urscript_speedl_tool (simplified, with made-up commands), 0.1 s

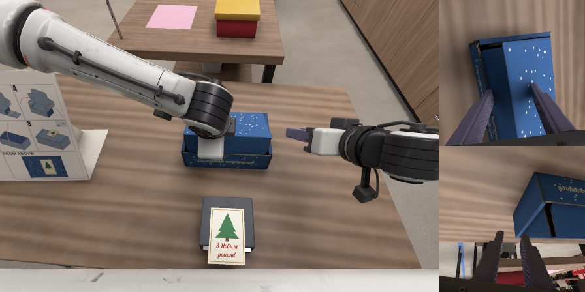R 199 409 328, -23 68 70, -97 -21 -12, 28. L -10 432 332, 2 88 48, 4 -48 88, 63. Base. Head 0 55. Camera 551, 0 82 57, 100 0 0

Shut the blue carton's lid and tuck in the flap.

right: speedl(in_tool([0.143, 0.108, -0.099, -0.68, 0.84, 0.25]), a=5)
right: rq_move(199)
left: speedl(in_tool([0.002, -0.050, 0.013, 0.64, 0.04, 0.01]), a=5)
left: rq_move(112)
set_base([0.000, 0.000, 0.00])
set_head([0.00, 0.00])
